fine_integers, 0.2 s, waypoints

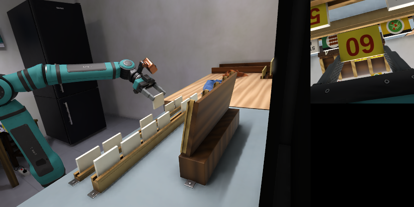R 415 403 148, 81 8 -58, -10 100 0, 86. Camera 980 -239 373, -65 70 -30, 76 65 -11
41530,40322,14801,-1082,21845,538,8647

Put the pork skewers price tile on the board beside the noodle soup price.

45846,38284,20605,-1117,22126,501,7647
